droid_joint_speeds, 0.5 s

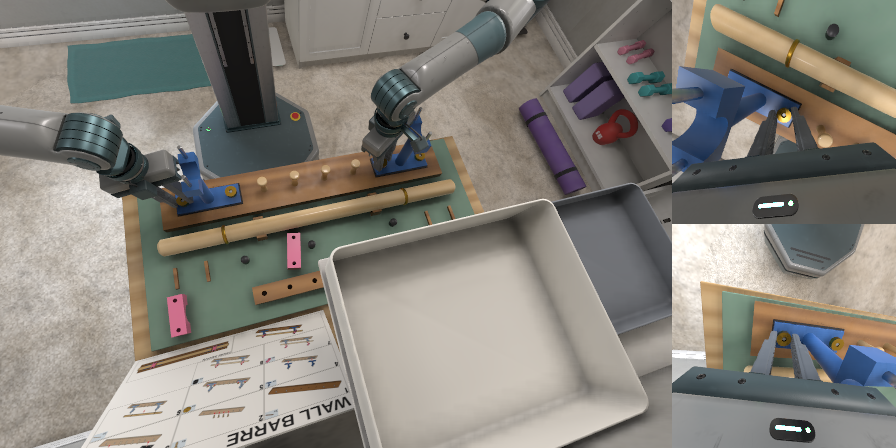R joints 78 50 -91 122 -99 77 70, 500 -194 65, 0 16 -99, -3 99 16, 27. L joints 85 54 -99 122 -104 89 -77, 497 316 66, 1 17 -99, 55 -82 -14, 28. Torso joints 652. Base. Camera 838 16 772, -27 18 -95, 25 96 11

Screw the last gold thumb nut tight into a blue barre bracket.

[-0.03, -0.01, 0.05, 0.00, -0.01, 0.04, 1.13, 1.00, 0.11, -0.01, -0.15, 0.00, 0.03, -0.09, -2.07, 0.80, -0.001, 0.000, 0.000, 0.000]
